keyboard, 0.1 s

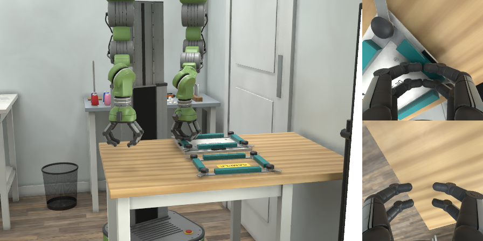R -208 434 1628, 0 100 0, 99 0 -15, 37, tips 18 -26 130, 18 26 131, -18 26 131, -18 -26 130. L 21 484 1895, 4 100 5, -85 1 53, 2, tips 18 9 127, 18 -9 127, -18 -7 129, -18 7 129. Base. Camera 509, 0 20 98, 100 0 0

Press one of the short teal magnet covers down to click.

R> s1 L> d1 r9 s2 x2 ring 0 0 1
